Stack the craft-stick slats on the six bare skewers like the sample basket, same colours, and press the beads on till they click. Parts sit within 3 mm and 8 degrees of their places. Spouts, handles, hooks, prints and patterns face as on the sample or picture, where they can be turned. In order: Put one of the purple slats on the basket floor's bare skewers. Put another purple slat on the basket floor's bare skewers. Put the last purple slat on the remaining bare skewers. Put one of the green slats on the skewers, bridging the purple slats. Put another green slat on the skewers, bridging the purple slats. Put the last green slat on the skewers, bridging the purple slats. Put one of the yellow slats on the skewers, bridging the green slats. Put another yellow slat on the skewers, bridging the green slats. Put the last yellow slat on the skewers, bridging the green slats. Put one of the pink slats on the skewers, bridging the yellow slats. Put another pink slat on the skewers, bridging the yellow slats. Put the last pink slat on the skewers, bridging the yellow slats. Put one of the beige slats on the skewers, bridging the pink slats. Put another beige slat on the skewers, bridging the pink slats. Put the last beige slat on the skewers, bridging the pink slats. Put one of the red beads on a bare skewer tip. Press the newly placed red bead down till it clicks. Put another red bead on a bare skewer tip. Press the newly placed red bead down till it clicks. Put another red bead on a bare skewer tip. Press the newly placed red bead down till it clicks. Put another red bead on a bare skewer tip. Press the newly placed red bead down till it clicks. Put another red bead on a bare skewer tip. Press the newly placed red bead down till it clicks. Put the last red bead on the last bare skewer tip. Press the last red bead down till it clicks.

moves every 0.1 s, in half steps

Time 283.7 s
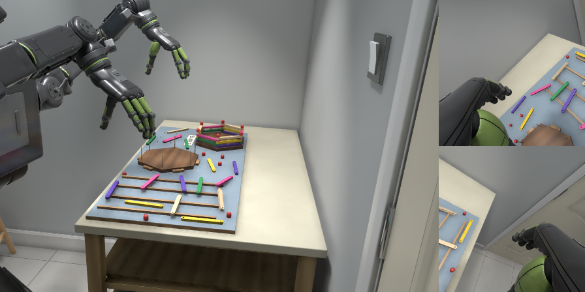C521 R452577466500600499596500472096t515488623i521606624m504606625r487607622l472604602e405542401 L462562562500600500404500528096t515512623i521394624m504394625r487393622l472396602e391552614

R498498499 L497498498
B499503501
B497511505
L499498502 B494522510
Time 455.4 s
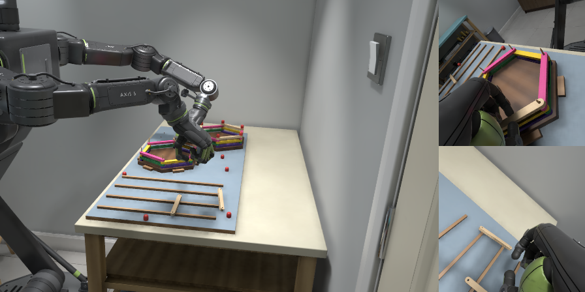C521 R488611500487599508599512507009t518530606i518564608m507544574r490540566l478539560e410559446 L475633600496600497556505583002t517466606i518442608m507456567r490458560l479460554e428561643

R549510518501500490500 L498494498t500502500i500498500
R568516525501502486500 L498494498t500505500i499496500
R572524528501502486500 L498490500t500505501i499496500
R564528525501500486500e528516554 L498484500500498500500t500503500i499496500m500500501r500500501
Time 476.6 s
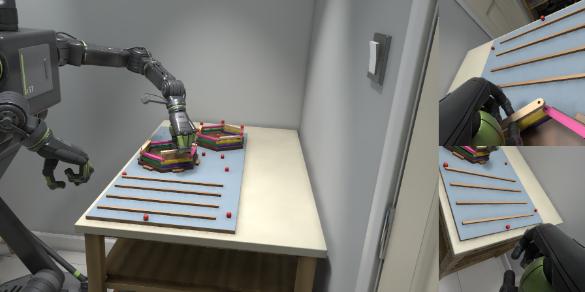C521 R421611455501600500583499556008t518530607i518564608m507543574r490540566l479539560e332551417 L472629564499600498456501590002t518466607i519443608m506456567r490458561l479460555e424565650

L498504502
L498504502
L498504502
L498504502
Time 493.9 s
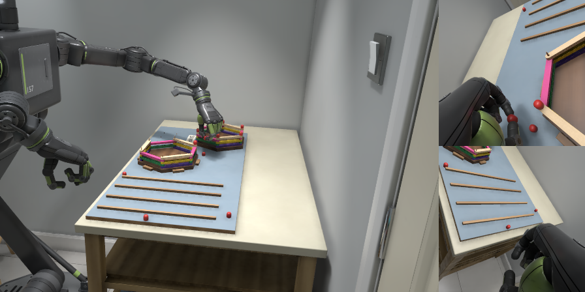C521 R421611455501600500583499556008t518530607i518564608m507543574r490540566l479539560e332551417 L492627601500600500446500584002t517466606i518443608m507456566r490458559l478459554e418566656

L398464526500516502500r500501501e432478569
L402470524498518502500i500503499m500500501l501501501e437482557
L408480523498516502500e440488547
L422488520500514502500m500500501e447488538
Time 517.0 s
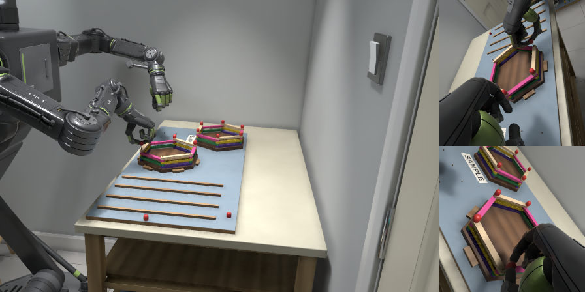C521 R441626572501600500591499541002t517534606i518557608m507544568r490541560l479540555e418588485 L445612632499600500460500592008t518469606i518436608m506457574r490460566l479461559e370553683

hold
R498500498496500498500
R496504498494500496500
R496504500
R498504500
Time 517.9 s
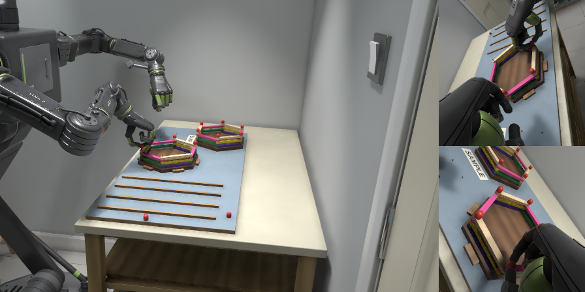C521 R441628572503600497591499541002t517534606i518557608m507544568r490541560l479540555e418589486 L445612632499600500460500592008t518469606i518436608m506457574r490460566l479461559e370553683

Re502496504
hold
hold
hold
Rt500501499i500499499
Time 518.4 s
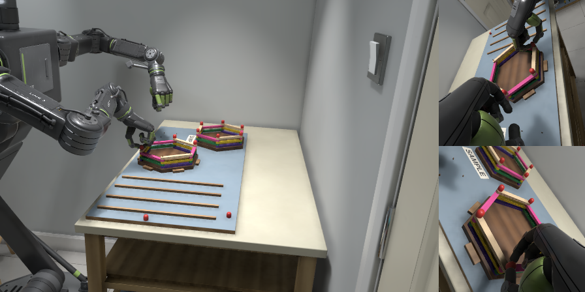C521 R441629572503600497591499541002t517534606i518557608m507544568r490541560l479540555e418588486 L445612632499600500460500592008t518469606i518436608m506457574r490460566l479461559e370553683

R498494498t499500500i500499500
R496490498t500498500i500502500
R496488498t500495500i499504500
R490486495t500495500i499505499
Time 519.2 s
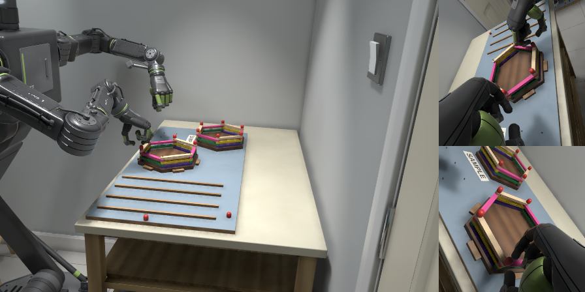C521 R438626570502600499591499541009t517530606i518564608m507543571r490540562l479539556e418588484 L445612632499600500460500592008t518469606i518436608m506457574r490460566l479461559e370553683

R490504495m500500503r500500502l500500502
R494508498r500500502
R496510498r500500502l501500501
R496514498m499500501l501500501
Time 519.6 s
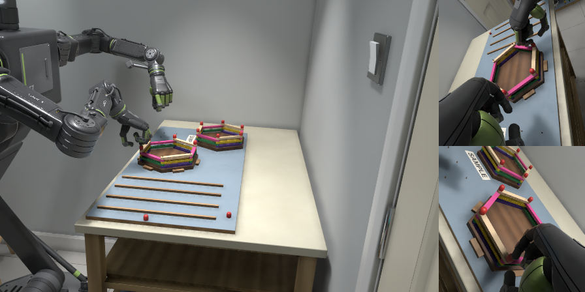C521 R437627570501600499591499541009t517530606i518563607m507543573r490540565l478539558e418589484 L445612632499600500460500592008t518469606i518436608m506457574r490460566l479461559e370553683

R496516498
R496520498
R496522496i499502503
R494520496
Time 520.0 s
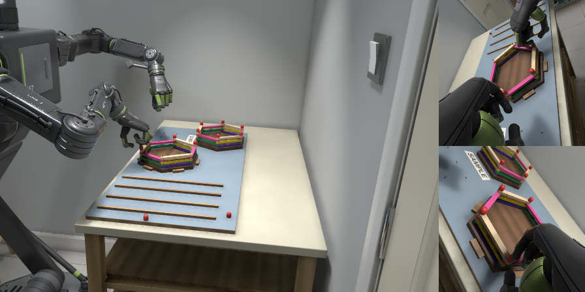C521 R437628570502600500591498541008t517530606i518562604m506543574r490540566l479539559e417590483 L445612632499600500460500592008t518469606i518436608m506457574r490460566l479461559e370553683

R494520496i499503505
Ri498504506
R494520496498500504500
Ri498505507
R494510496i498505508
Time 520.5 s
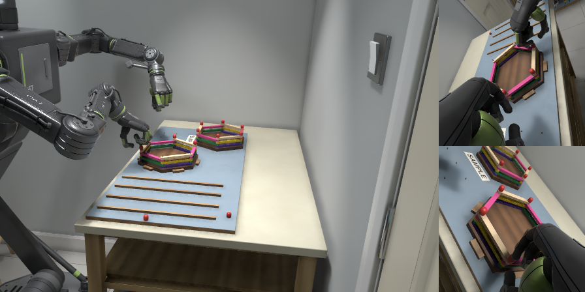C521 R437628570503600501591497541008t517530606i518562605m506543574r490540566l479539559e417590483 L445612632499600500460500592008t518469606i518436608m506457574r490460566l479461559e370553683

R494498496i498506508
R496494496i498506507
R498492496
R501486486
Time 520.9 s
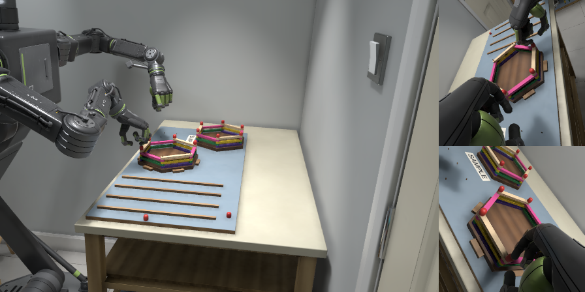C521 R437626570501600500591499541010t517530606i517566612m506543574r490540566l479539559e418589484 L445612632499600500460500592008t518469606i518436608m506457574r490460566l479461559e370553683

R506476474i499503501e506480480
R512470447i500500499e502476454
R518472421i501497496e492476427
R522482401i501496496
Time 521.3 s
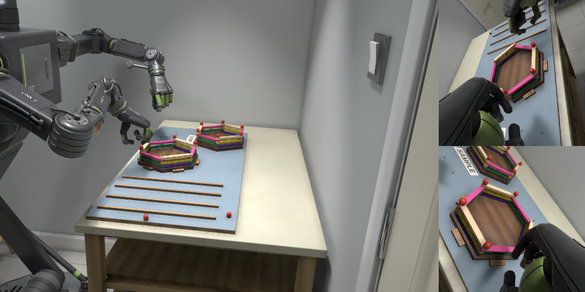C521 R440621557501600499591499541010t517530606i517566610m506543574r490540566l479539559e417585473 L445612632499600500460500592008t518469606i518436608m506457574r490460566l479461559e370553683

R524486396
R524494396i500498498
R524500398i500499499
R524506398e447480413
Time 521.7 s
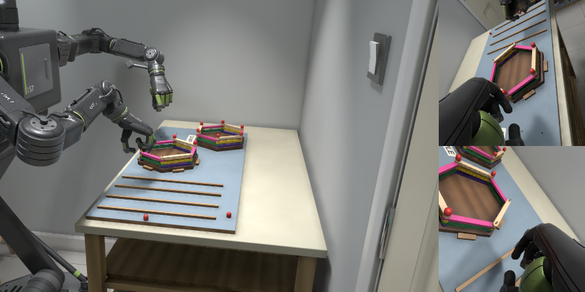C521 R446620535501600500591499541009t517530606i518564608m506543574r490540566l479539559e408582452 L445612632499600500460500592008t518469606i518436608m506457574r490460566l479461559e370553683

R524512396e442478419
R527516394e438480425
R525522394e435484435
R524526396e438482445
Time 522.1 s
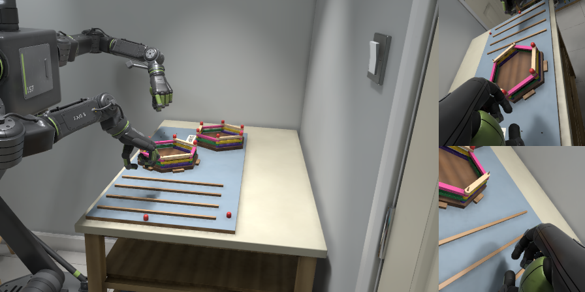C521 R451624513501600500591499541009t517530606i518564608m506543574r490540566l479539559e395578436 L445612632499600500460500592008t518469606i518436608m506457574r490460566l479461559e370553683

R524532396
R526536396
R526536396
R524532404
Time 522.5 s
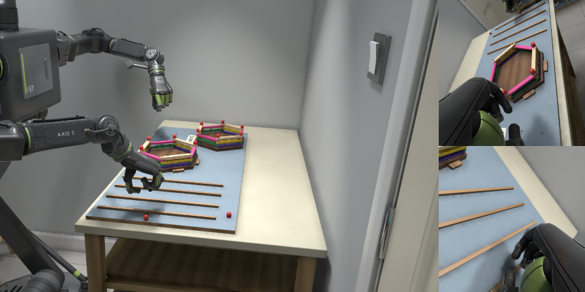C521 R457631493501600500591499541009t517530606i518564608m506543574r490540566l479539559e383575427 L445612632499600500460500592008t518469606i518436608m506457574r490460566l479461559e370553683

R519528415
R513520437
R507512458
R504504478
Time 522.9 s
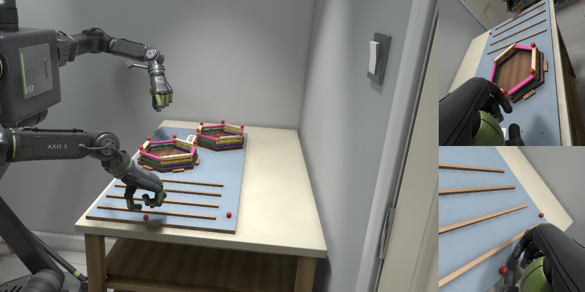C521 R460636478501600500591499541009t517530606i518564608m506543574r490540566l479539559e378573424 L445612632499600500460500592008t518469606i518436608m506457574r490460566l479461559e370553683

hold
hold
hold
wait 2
R498500504
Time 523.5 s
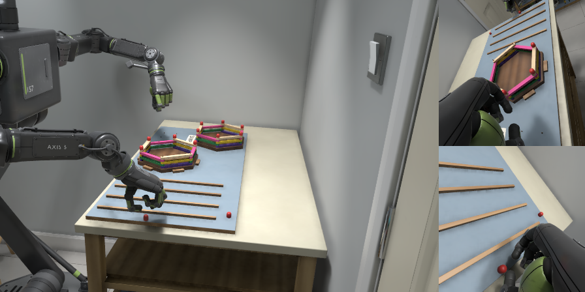C521 R460636478501600500591499541009t517530606i518564608m506543574r490540566l479539559e378573424 L445612632499600500460500592008t518469606i518436608m506457574r490460566l479461559e370553683

hold
hold
hold
R498510498
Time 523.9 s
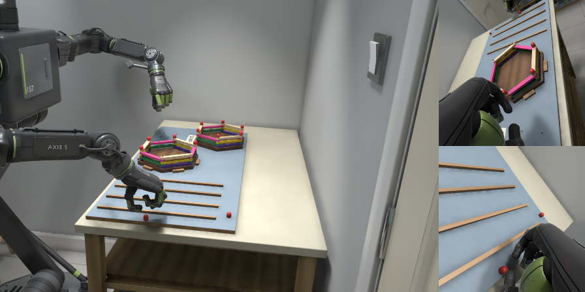C521 R460637479501600500591499541009t517530606i518564608m506543574r490540566l479539559e378574425 L445612632499600500460500592008t518469606i518436608m506457574r490460566l479461559e370553683

R498522496
R498526496
R500520498
R498516500
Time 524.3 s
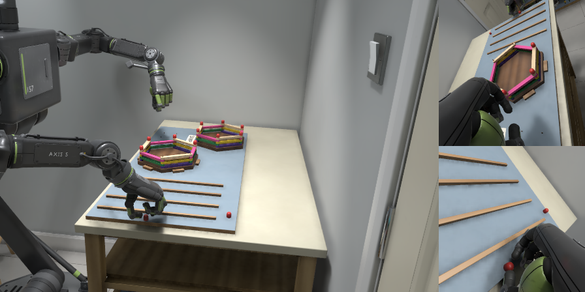C521 R460642478501600500591500541009t517530606i518564608m506543574r490540566l479539559e378576425 L445612632499600500460500592008t518469606i518436608m506457574r490460566l479461559e370553683

R498510500
hold
hold
Rt501505500i501495500
hold
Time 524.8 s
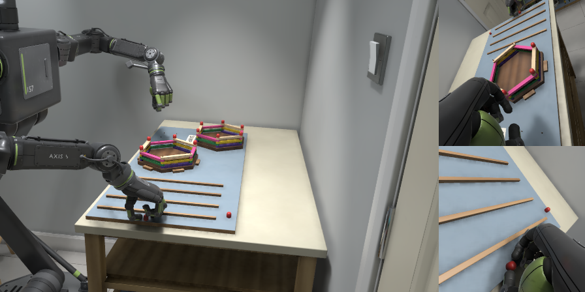C521 R460643478501600500591499541009t517530606i518564608m506543574r490540566l479539559e378576426 L445612632499600500460500592008t518469606i518436608m506457574r490460566l479461559e370553683

Rt500504500i500495500
Rt500502500i501495500
Rt500498499i500498499
Rt500501498i500497497m500501498r500501499l500500499
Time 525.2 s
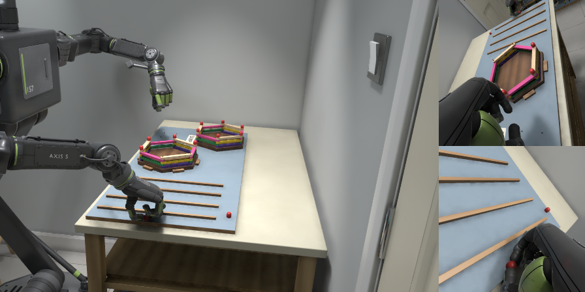C521 R460643478501600500591499541003t518533607i519559609m506543574r490540566l479539559e378576426 L445612632499600500460500592008t518469606i518436608m506457574r490460566l479461559e370553683

Rt500503498i500496497m501500497r500500497l500500497
Ri500497498l501500497
Rt501504498i501496499m500500497r500500497
Rm500500497r500500497l501501498
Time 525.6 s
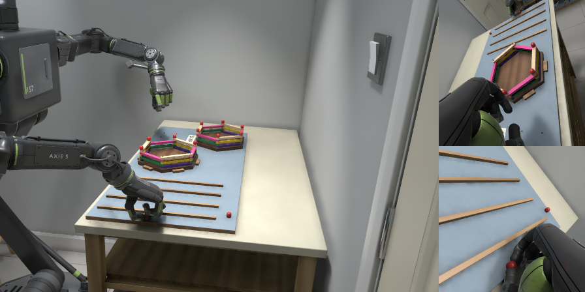C521 R460643478501600500591499541002t517534606i518558607m507543571r490540563l479539557e378576426 L445612632499600500460500592008t518469606i518436608m506457574r490460566l479461559e370553683

Rt501504499m500500497l500500498
Ri500496499m500500497r500500497l500500498
Rm500500497r500500497l500500498
hold
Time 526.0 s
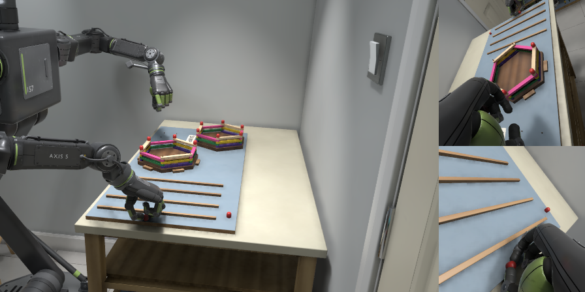C521 R460643478501600500591499541001t518534606i518557608m506543567r490540560l479539554e378576426 L445612632499600500460500592008t518469606i518436608m506457574r490460566l479461559e370553683

R498498498t500505498i501495498m500500497r500501498l500501498
hold
hold
Rt501505498m500501499r499501499l500501499
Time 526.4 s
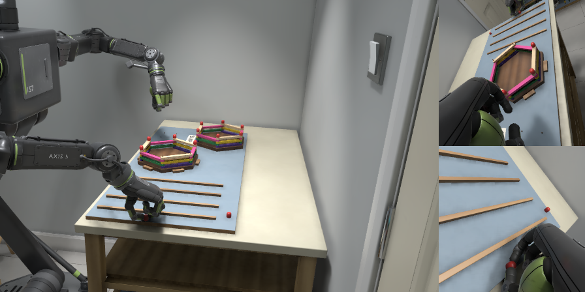C521 R460643478501600500591499541001t517534606i519557608m506543564r491541558l479540552e378576425 L445612632499600500460500592008t518469606i518436608m506457574r490460566l479461559e370553683

hold
R498496500t501504499r499501499l500501499
R498490500t501503499i501496498r500501500l500501500
R500478506m500500501l500500501
